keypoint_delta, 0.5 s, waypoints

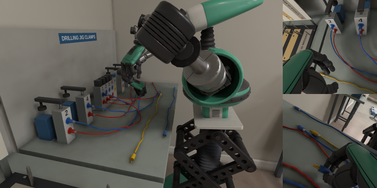R -8 414 1098, 6 95 32, 100 -3 -9, 8, tips 15 34 124, 23 58 126, 5 57 125, -10 41 57, -22 41 51. L -32 184 692, 20 96 19, 84 -27 47, 25, tips 15 -27 124, 24 -66 125, 6 -67 125, -10 -40 66, -22 -39 60. Base. Camera 1310, 0 35 94, 100 0 0

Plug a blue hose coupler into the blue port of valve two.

R500479471489488526472490534t504528488i498484493m500488494r500501499l500500500 L500500500497501498504499503t500500500i500499500r500500500l500500500
